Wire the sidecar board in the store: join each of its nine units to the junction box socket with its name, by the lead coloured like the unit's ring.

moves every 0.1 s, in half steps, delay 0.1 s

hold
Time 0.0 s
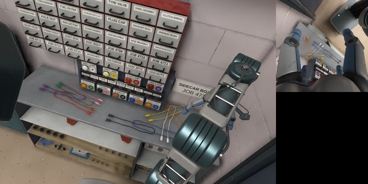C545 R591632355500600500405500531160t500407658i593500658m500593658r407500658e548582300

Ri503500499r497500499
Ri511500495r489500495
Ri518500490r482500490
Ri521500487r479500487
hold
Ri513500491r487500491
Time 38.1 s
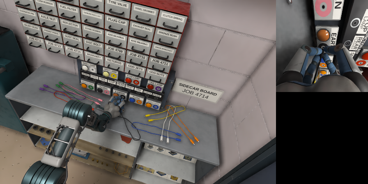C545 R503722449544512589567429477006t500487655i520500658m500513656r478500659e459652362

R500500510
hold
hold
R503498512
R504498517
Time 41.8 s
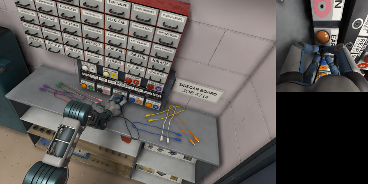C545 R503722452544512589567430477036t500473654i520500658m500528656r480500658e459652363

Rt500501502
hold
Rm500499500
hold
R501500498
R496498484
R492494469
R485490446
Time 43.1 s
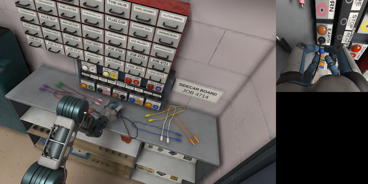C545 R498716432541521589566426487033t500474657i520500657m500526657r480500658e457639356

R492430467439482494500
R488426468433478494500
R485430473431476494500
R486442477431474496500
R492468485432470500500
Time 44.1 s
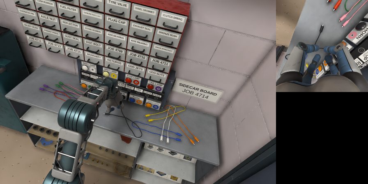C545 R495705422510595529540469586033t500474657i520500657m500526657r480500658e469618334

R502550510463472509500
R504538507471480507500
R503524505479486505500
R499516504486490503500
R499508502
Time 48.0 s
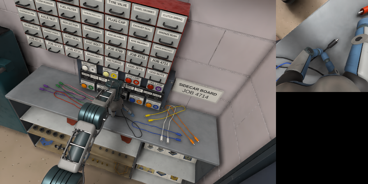C545 R494731425500600500506500600000t500492659i624500638m500509659r376500638e476648358

Rt500506497m500493496
Rt500512493i496500504m500484491r505500504
Rt500516491i493500506m500478487r507500506
Rt500517491m500476486
Ri493500505r507500505
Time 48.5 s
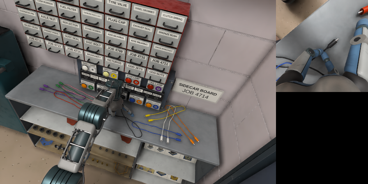C545 R494731426500600500506500600000t500494659i621500641m500508659r379500641e476648358

Ri493500505r507500505
Ri493500505r507500505
Ri493500505r507500505
Ri493500505r507500505
R500502502500500500500i493500504r507500504
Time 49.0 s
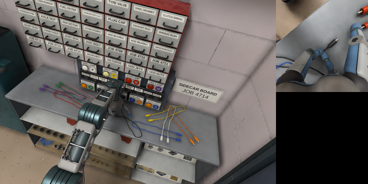C545 R494731426500600500506500600000t500494659i611500649m500508659r389500648e476648358

Ri493500504r507500504
Rr508500504
Ri494500503r507500504
R500500500r506500503
Ri496500502
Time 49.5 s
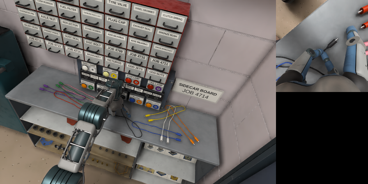C545 R494731426500600501506499600000t500494659i602500654m500508659r399500654e476648358

Ri497500501
hold
hold
Rt500513492i503500499m500480488r497500499
Rt500501495i514500492m500494493r487500493
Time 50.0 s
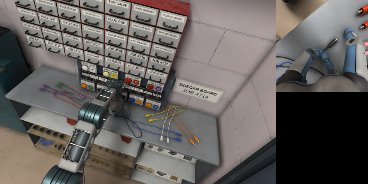C545 R494731426500600500506500600000t500494659i597500656m500508659r403500656e476648358

Rt500489498i517500490m500507497r481500488
Rt500485500i519500488m500512498r480500487
Rt500487500i516500488m500513500r486500490
Rt500494500m500508501r490500492
Rt500500499i506500494
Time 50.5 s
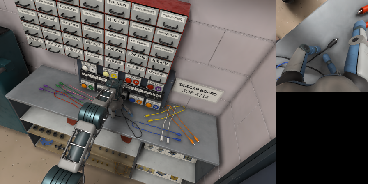C545 R494731426500600500506500600021t500479657i621500641m500519657r379500641e476648358

Rt500501500
R500496498r498500498
R499490496r499500499
R503480497
R508466498498500500500
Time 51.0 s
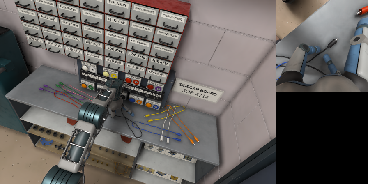C545 R494729425500600500506500600021t500480657i624500638m500520657r376500638e476647357

R516454498
R520446499
R520452499
R514468499
R506484499
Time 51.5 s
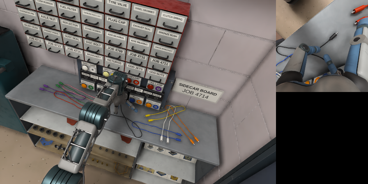C545 R498717425500600500506500600021t500480657i624500638m500520657r376500638e477646356

R502494500
hold
hold
R488508501
R474516502
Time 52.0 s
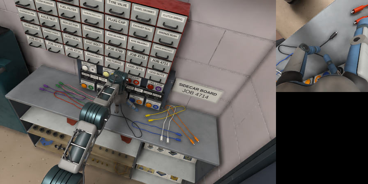C545 R499716425500600500506500600021t500480657i624500638m500520657r376500638e477646356

R460524506
R452528506
R450530506
R452528506
R464526505
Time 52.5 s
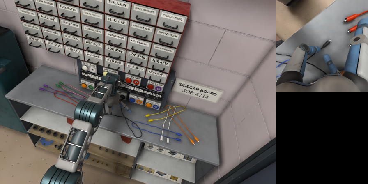C545 R487723426500600500506500600021t500480657i624500638m500520657r376500638e472644357

R474522502
R488520501
R494520499
R500518500502498500500
R500518500
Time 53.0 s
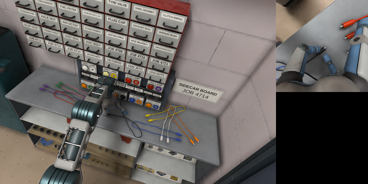C545 R482729427500600500505500600021t500480657i624500638m500520657r376500638e469645358

R502518500
R500516500
hold
hold
Rt500504500m500496500
hold
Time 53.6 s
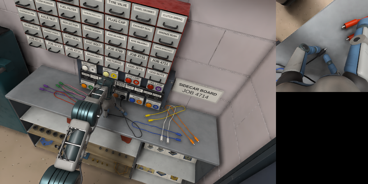C545 R482731427500600501505499600020t500481657i624500638m500520657r376500638e469646358

Rm500496500
Rt500503501m500496501
Rt500503501m500496501
Rt500504500m500496500
Rt500502499m500496498
